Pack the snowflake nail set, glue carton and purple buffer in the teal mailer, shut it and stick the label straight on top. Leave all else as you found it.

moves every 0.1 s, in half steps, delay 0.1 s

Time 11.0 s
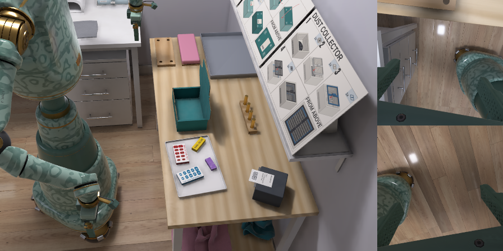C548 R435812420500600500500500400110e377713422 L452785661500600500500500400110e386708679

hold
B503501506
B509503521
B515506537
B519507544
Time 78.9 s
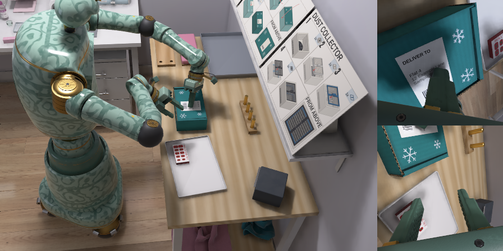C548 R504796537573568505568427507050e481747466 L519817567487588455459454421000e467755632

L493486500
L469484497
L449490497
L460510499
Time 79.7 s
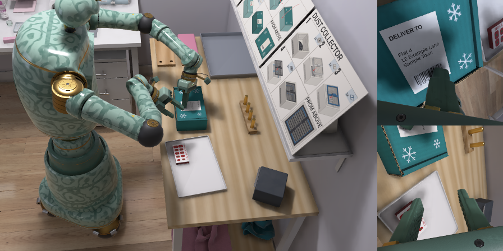C548 R504796538573568504568427507050e481747466 L511817566487588455459454421000e465756638

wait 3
R502500499
hold
R502500499
hold
hold
L500482503503500498500
L498458511504502495519
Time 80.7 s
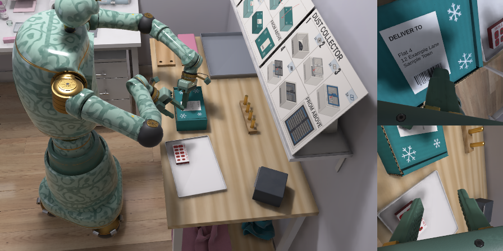C548 R504796537573568504568427507050e481747465 L511817566487588455459454421000e465756638

L497444534509508489500
L494448558515512482537
L495454572518516477500
L494458578522518475520
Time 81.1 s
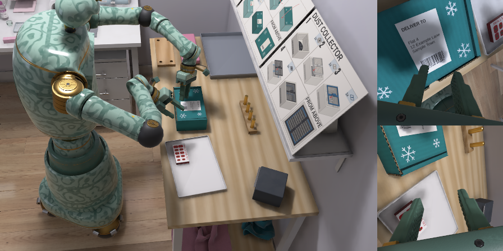C548 R505796537573568504568427507050e481747465 L510807573492592461452463420040e465749645

L495458579523518477500
L495456579522518475520e475452552
L496456581522518475500e471456552
L495458577523516477500
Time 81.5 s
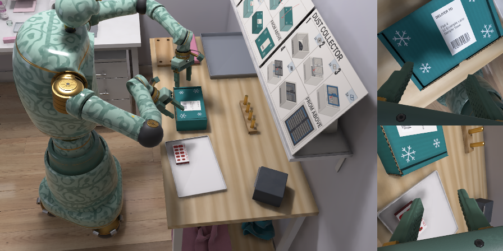C548 R505796537573568504568427507050e481747465 L509798589506597476437485423080e459740657

L497474548514510485500
hold
L500498503
hold
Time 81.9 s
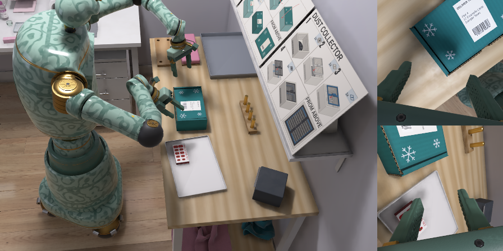C548 R504796537573568504568427507050e481747465 L509793600515598485431500428080e455735664

hold
hold
L499500498
hold
hold
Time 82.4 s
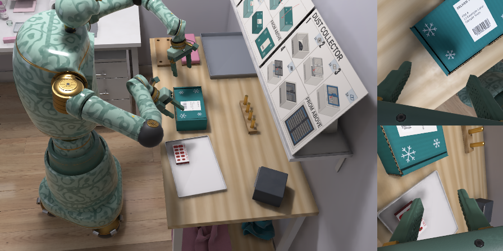C548 R505796537573568504568427507050e481747465 L509793600515598485431500428080e455735664

hold
hold
hold
hold
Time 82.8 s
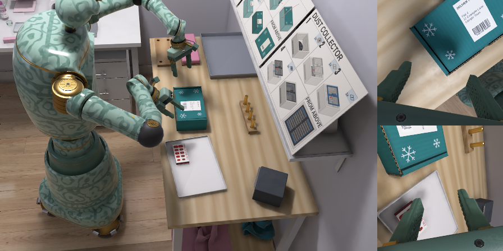C548 R505796537573568504568427507050e481747465 L509793599515598485431500428080e455735664

hold
hold
hold
hold
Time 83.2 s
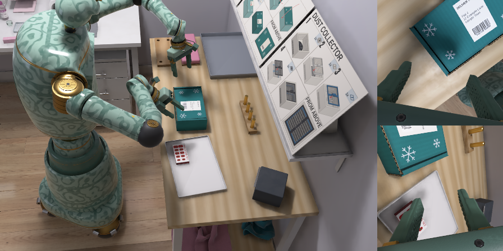C548 R505796537573568504568427507050e481747465 L509793599515598485431500428080e455735664

done
